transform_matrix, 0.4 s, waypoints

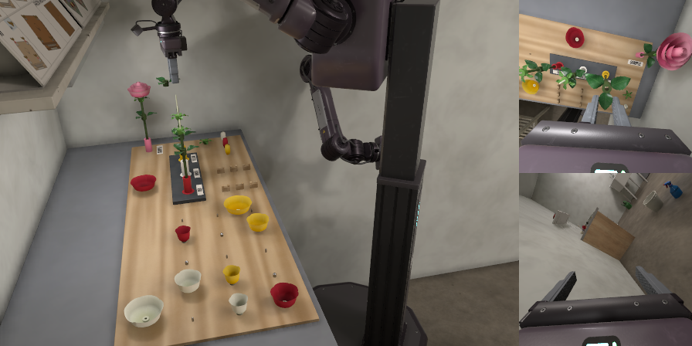R -102 -291 833, -82 -55 -18, -21 57 -79, 110. L 541 119 1166, 1 0 -100, 65 -76 0, 24. Base. Camera -244 1259 1552, 37 -81 -46, -92 -40 -4
right matrix: -0.533 -0.212 -0.819 -0.102 0.611 0.574 -0.545 -0.291 0.586 -0.791 -0.177 0.833; gripper: 0.110
left matrix: 0.758 0.652 0.005 0.541 0.652 -0.758 0.002 0.119 0.005 0.002 -1.000 1.166; gripper: 0.024
base: 0.000 0.000 0.000

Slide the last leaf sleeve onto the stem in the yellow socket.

right matrix: -0.532 -0.212 -0.819 -0.102 0.611 0.573 -0.546 -0.291 0.586 -0.791 -0.176 0.833
left matrix: 0.819 0.573 0.000 0.521 0.573 -0.819 -0.002 0.106 -0.001 0.002 -1.000 1.160; gripper: 0.018
